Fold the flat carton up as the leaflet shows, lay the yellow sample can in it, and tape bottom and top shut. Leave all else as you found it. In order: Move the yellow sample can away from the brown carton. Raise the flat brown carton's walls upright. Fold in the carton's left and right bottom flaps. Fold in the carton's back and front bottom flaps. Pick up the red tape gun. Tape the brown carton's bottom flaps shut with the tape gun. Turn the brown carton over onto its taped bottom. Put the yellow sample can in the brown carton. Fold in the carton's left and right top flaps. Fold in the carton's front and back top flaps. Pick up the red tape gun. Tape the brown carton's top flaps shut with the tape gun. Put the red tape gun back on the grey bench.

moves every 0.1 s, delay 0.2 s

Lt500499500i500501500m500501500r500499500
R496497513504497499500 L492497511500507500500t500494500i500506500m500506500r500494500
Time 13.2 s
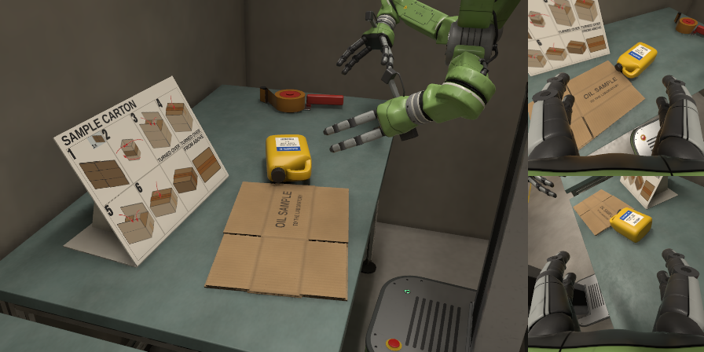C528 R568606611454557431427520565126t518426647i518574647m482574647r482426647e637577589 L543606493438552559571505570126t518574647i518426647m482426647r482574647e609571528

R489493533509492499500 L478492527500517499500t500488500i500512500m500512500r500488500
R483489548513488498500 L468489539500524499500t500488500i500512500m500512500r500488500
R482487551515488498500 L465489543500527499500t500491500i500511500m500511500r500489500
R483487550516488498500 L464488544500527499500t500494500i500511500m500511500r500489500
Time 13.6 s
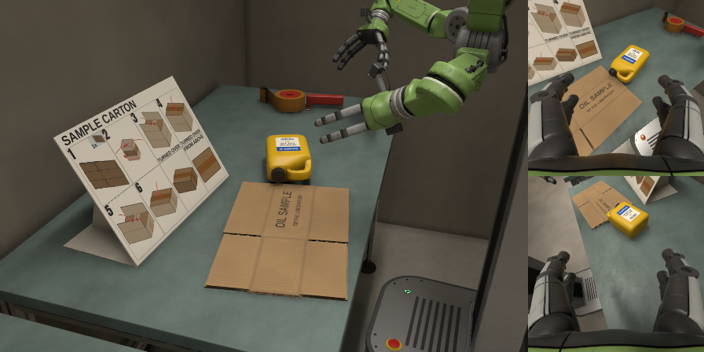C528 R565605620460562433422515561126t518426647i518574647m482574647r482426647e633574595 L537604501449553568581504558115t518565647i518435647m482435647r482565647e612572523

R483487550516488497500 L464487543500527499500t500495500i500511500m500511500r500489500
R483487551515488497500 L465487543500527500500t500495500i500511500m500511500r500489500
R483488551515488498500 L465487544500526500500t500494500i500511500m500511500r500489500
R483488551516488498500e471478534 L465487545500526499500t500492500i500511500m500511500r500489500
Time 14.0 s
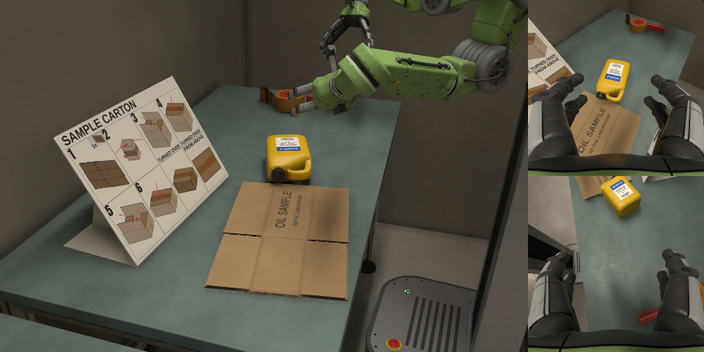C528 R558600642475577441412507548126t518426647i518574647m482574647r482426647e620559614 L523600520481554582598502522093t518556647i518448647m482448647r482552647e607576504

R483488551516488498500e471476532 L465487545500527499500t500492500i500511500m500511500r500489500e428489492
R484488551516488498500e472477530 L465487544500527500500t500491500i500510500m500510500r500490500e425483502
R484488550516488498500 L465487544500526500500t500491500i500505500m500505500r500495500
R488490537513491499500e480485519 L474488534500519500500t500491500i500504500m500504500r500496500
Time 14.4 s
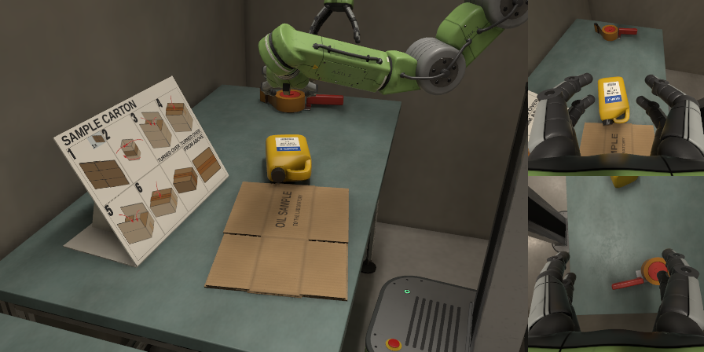C528 R551596664487588455405502532126t518426647i518574647m482574647r482426647e607548629 L509595539515554583598500482071t518548647i518460647m482460647r482540647e580573496

R495495517507496500500 L489493516t500495500
R501498503 L500497502500502501500t500493499i500515497m500515497r500485497
Lt500498500i500501500m500501500r500499500
Lt500492499i500508499m500508499r500492499
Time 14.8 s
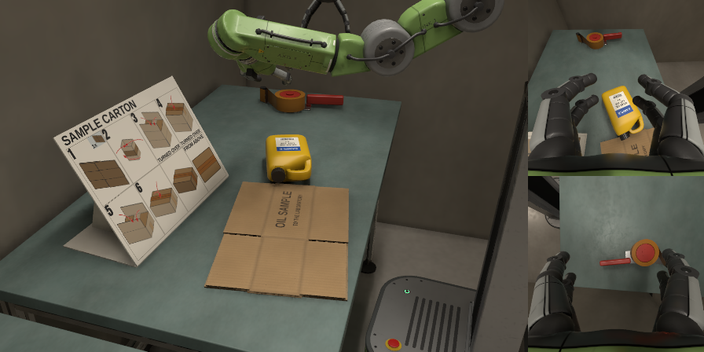C528 R547594678493594465402501521126t518426647i518574647m482574647r482426647e599541638 L501593551533554577592499461057t518538647i518465647m482465647r482535647e558565500

Lt500499500i500493501m500493501r500507501
hold
hold
R499500500 L499500499
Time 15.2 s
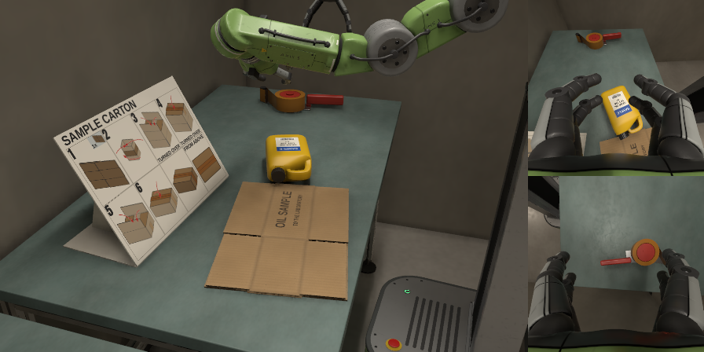C528 R548593677492594466402500522126t518426647i518574647m482574647r482426647e599541637 L502592551533554577592500461047t518533646i518470646m482470646r482530646e558565500

Li500499500m500499500
hold
R502499498
hold
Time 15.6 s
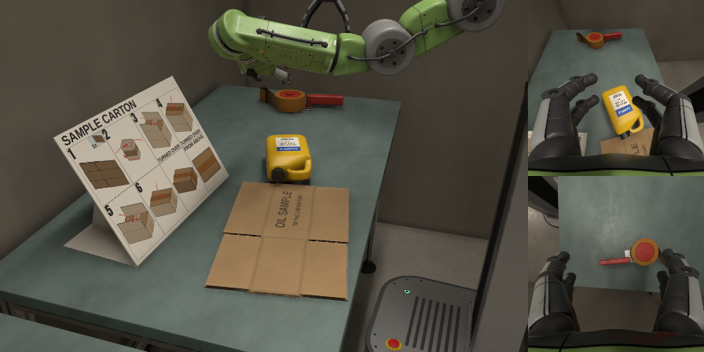C528 R547593677493594466402500522126t518426647i518574647m482574647r482426647e599541638 L501592551533554577592500461053t518534646i518466647m482466647r482534647e557565500

B500501500
B499506502
B496514506
B493524511
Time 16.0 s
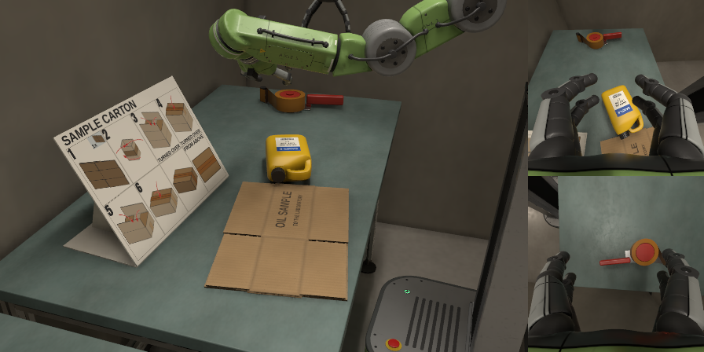C528 R547593677493594466402500522126t518426647i518574647m482574647r482426647e599542637 L501592550533554577592500461053t518534646i518466647m482466647r482534647e557565500

B491534515
B489543518
L500499495 B487551521
B485557524
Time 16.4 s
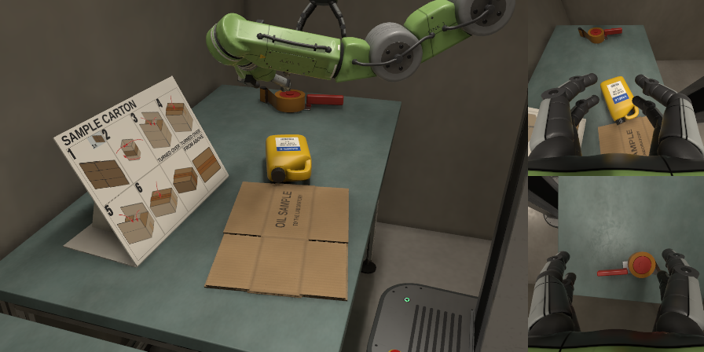C528 R541594663494594466402500518126t518426647i518574647m482574647r482426647e595542626 L499592535530555578593500464053t518534646i518466647m482466647r482534647e557565488

B484561526
B483563527
B483565527
L502499499 B483565528
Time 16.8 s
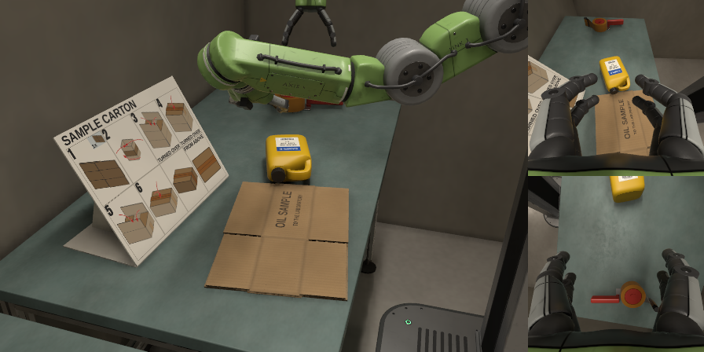C528 R528593630496594466401500511126t518426647i518574647m482574647r482426647e586542600 L496592500525554580596500471053t518534646i518466647m482466647r482534647e557565459

B483563527
B484560526
B486555523
B488549521
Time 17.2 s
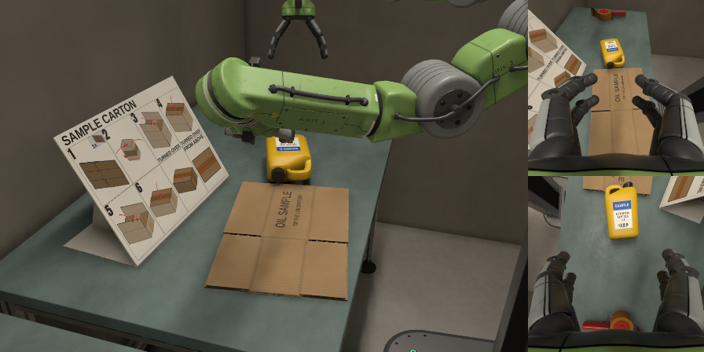C528 R518593593499594466400500503126t518426647i518574647m482574647r482426647e577542568 L496592460518554582598500478053t518534646i518466647m482466647r482534647e560565425

B489542518
B491533514
B494524510
B497514506
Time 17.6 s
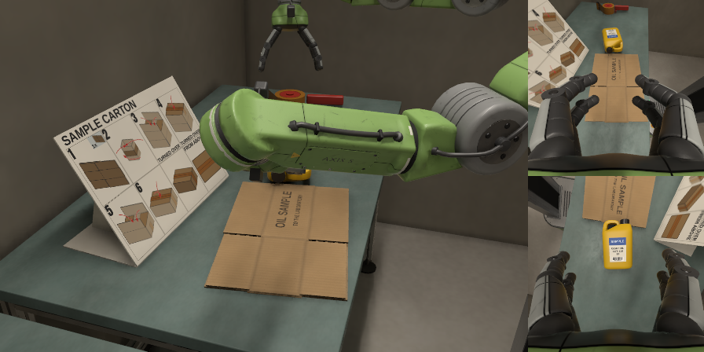C528 R512593565501594466400500497126t518426647i518574647m482574647r482426647e572542543 L498592431513554583599500484053t518534646i518466647m482466647r482534647e564565399

hold
hold
hold
hold
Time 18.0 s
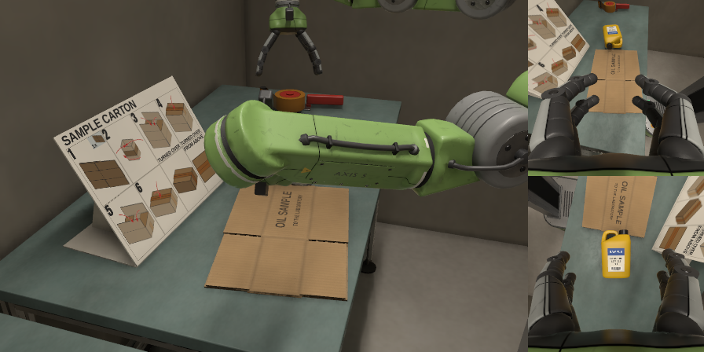C528 R510593558502594466400500496126t518426647i518574647m482574647r482426647e571542534 L498592424512554583599500486053t518534646i518466647m482466647r482534647e566565390

hold
hold
hold
hold
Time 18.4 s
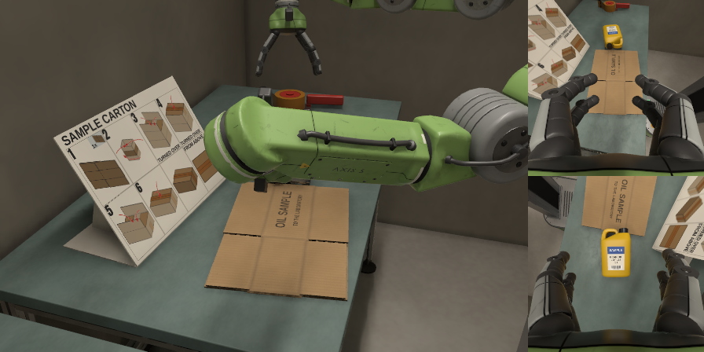C528 R510594560501594465400500496126t518426647i518574647m482574647r482426647e571542534 L498592426512554583599500486053t518534646i518466647m482466647r482534647e566565391

hold
hold
hold
R502501499 L501502499
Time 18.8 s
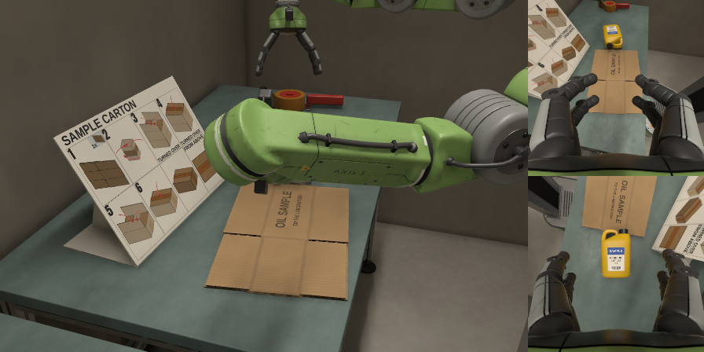C528 R510593559501594466400500496126t518426647i518574647m482574647r482426647e571542534 L498592425512554583599500486053t518534646i518466647m482466647r482534647e566565390

R502506499e499508500 L502507499e499507500
R501513499e498515501 L502513499e499515500
R501520499e498520501 L501519499e498520500
R501524499e499523500 L500524500e498522500
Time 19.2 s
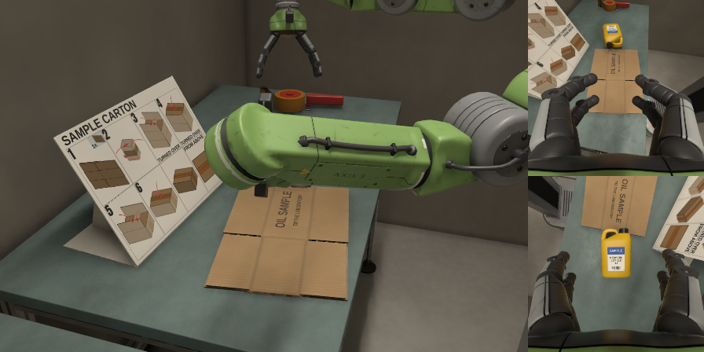C528 R511596559501594466400500496126t518426647i518574647m482574647r482426647e571543534 L499595425512554583599500486053t518534646i518466647m482466647r482534647e566566390

R501526499e499524500 L500526500e499523500
R501524500e499524500 L501524500e499523500
R501522500e499523501 L502523499e499523500
R501521499e499523501 L502522499e499523500
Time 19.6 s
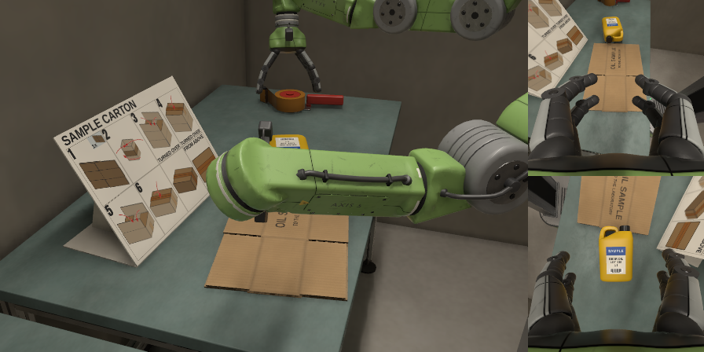C528 R510606559502594465400500496126t518426647i518574647m482574647r482426647e571552534 L498605425512554583599500486053t518534646i518466647m482466647r482534647e566575391

R501522499e499523500 L501522499e498523500
R501522499e499523500 L501521499e498523500
R501522499e499523500 L501522499e498523500
R501522499e499523500 L501522500e499523500
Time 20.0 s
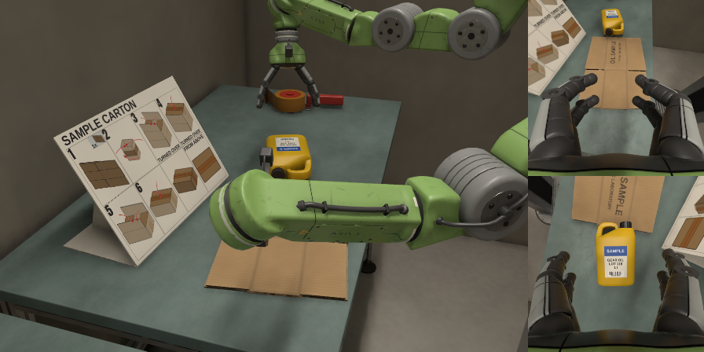C528 R510616559501594466400500496126t518426647i518574647m482574647r482426647e571562534 L499615425512554583599500486053t518534646i518466647m482466647r482534647e566585391

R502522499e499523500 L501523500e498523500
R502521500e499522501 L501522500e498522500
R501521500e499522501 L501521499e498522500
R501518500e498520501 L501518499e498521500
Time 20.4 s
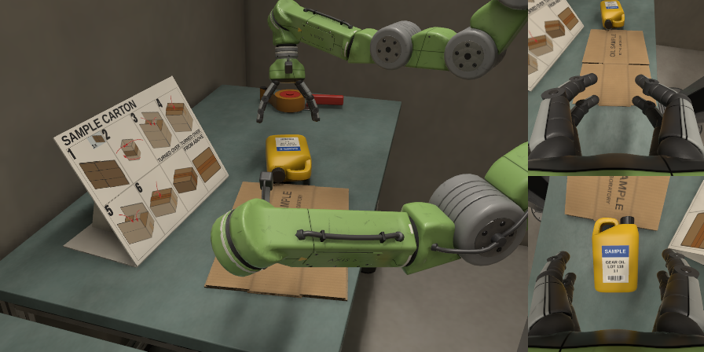C528 R511626559502594466400500496126t518426647i518574647m482574647r482426647e571572534 L498625425512554583599500486053t518534646i518466647m482466647r482534647e566595391

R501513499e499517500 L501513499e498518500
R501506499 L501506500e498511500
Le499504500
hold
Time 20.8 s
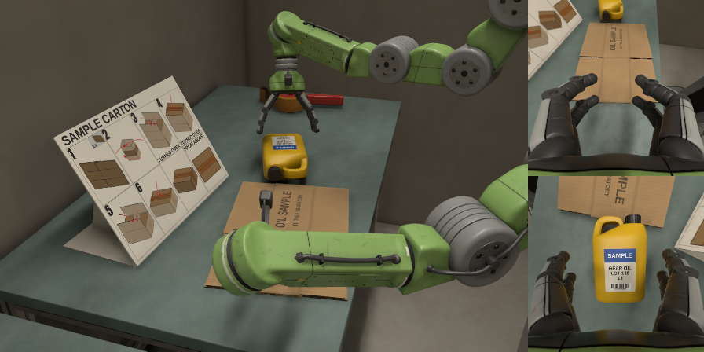C528 R510633559501594466400500496126t518426647i518574647m482574647r482426647e571581534 L498632425512554583599500486053t518534646i518466647m482466647r482534647e566604390

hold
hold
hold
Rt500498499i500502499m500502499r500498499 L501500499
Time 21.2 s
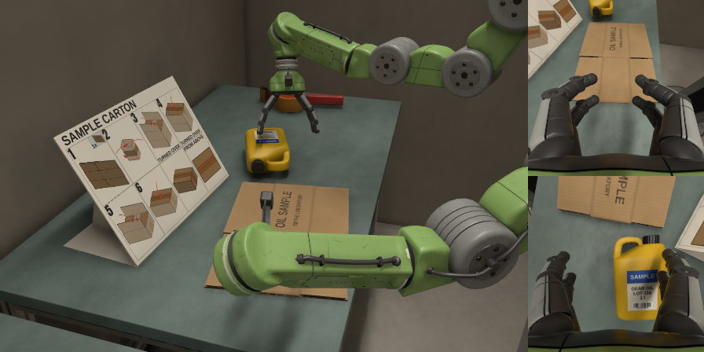C528 R511633559501594466400500496126t518426647i518574647m482574647r482426647e571581534 L499632425512554583599500486053t518534646i518466647m482466647r482534647e566605391

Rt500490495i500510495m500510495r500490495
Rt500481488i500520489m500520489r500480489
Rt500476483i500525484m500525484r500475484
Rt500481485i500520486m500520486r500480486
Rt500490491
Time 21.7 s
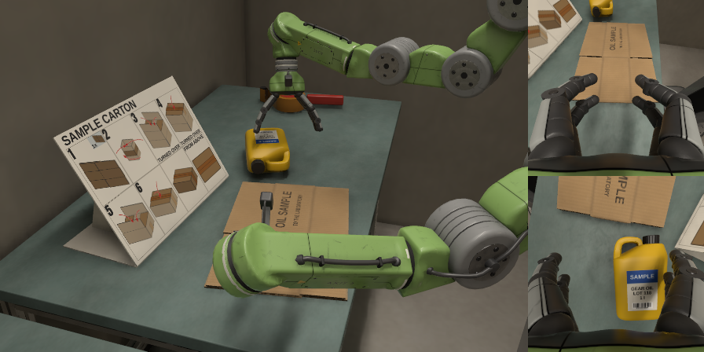C528 R511633559501594466400500496126t518413639i518586640m482586640r482414640e571581534 L499632425512554583599500486053t518534646i518466647m482466647r482534647e566605390

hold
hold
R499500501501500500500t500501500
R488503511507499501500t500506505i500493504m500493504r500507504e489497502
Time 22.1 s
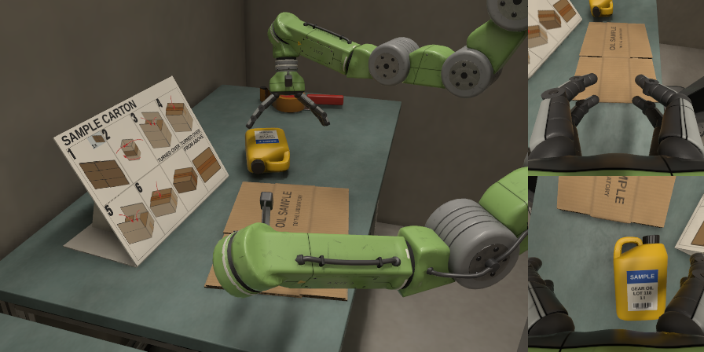C528 R511633559501594466400500496126t518399627i518601629m482602629r482399629e571581534 L499632425512554583599500486053t518534646i518466647m482466647r482534647e566605390

R476507521513498501500t500512510i500487508m500487508r500513508
R472509525516498501500t500511509i500487508m500487508r500513508
R474511523515499502500t500508507i500489508m500489508r500511508
R482515516511499502500t500509505i500489506m500489506r500511506
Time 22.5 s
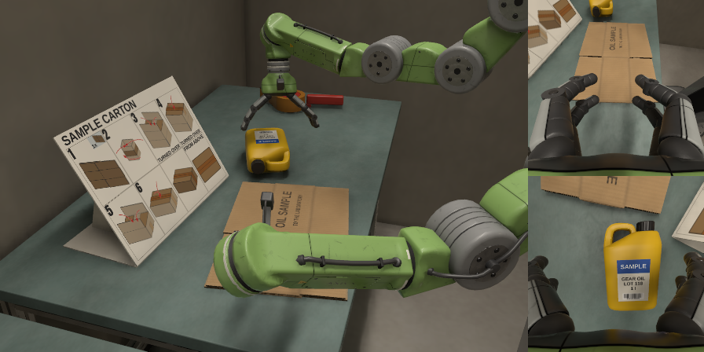C528 R504636566502597476400501494126t518407634i518593634m482593634r482407634e567581535 L499632425512554583599500486053t518534646i518466647m482466647r482534647e566605390

R491519509507499501500t500502501i500498501m500498501r500502501
R498522503t500504502i500494503m500494503r500506503
R500524500t500513506i500479508m500479508r500521508
R501524499t500500501i500501500m500501500r500499500
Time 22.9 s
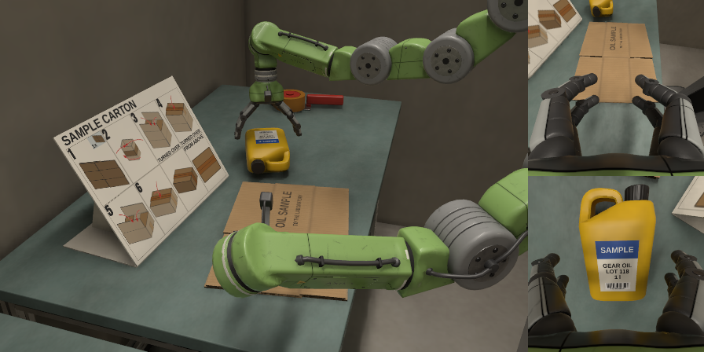C528 R497643572502599489400501493126t518415639i518584640m482584640r482416640e561582536 L498632425512554583599500486053t518534646i518466647m482466647r482534647e566605390

R501523499t500504502i500493503m500493503r500507503
R501514499t500495498i500510496m500510496r500490496
Rt500497499i500507497m500507497r500493497
Rt500496498
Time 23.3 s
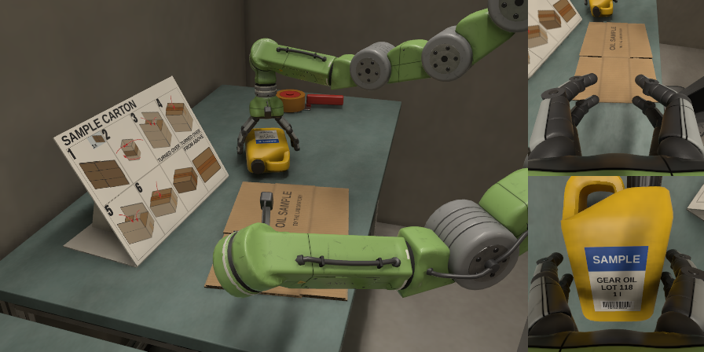C528 R497653572502599489400501492126t518419642i518577644m482577644r482423644e561584536 L498632425512554583599500486053t518534646i518466647m482466647r482534647e566605390

Rt500506504i500500501m500500501r500500501
Rt500513505i500492505m500492505r500508505
Rt500516505i500487505m500487505r500513505
Rt500510502i500486504m500486504r500514504
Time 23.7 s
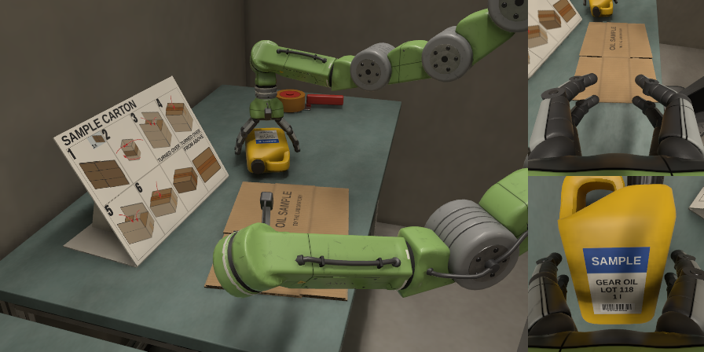C528 R497653572501599490400500493126t518420643i518583642m482583642r482417642e561585536 L499632425512554583599500486053t518534646i518466647m482466647r482534647e566605390

Rt500503501i500488502m500488502r500512502
Rt500499500i500489500m500489500r500511500
Rt500499500i500488500m500488500r500512500
Rt500504500i500501500m500501500r500511500
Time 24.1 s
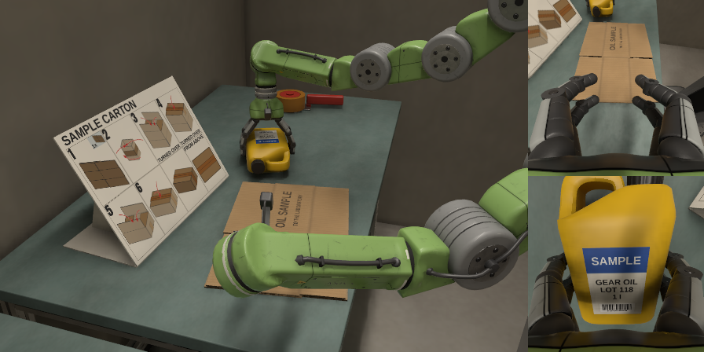C528 R497653572501599490400500493119t518432647i518567647m482567647r482433647e561585536 L498632425512554583599500486053t518534646i518466647m482466647r482534647e566605390

Rt500510500r500499501
R502498500t500511500
Rt500508500
Rt500510502i500478503m500477503r500523502
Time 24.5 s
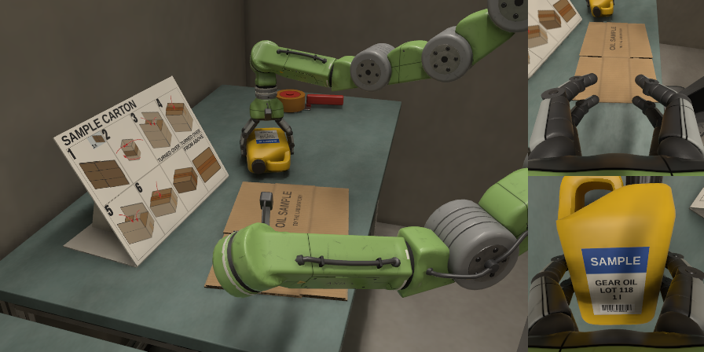C528 R497654572501599490400500493114t518437647i518567646m482567646r482436646e561585536 L499632425512554583599500486053t518534646i518466647m482466647r482534647e566605390

Rt500523503i500455501m500455501r500545499
Rt500536500i500440495m500439495r500558491
Rt500537500i500443495m500442495
Rm500443495
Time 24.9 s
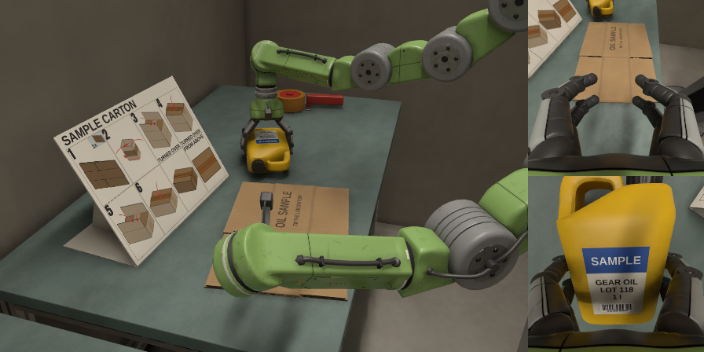C528 R497654572501599490400500493110t519438647i518564647m482564647r482438647e561585536 L498632425512554583599500486053t518534646i518466647m482466647r482534647e566605390

hold
Rr500557492
hold
hold
hold
R502498499
R503497498
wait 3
